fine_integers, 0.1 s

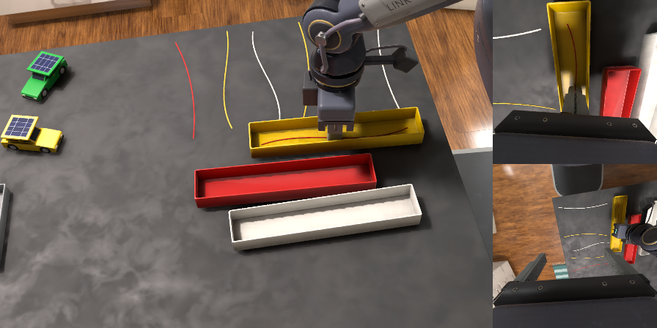R 441 -61 283, 0 0 -100, 0 100 0, 110. L 448 139 14, 0 0 -100, 12 99 0, 1. Camera 531 713 739, 5 -59 -81, -100 3 -9
44120,-6066,28348,-18,-31395,10,11000,44781,13930,1391,1904,31357,-15,123

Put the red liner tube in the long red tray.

44137,-6061,28348,-18,-31404,7,11000,44767,13868,2063,1904,31378,9,315
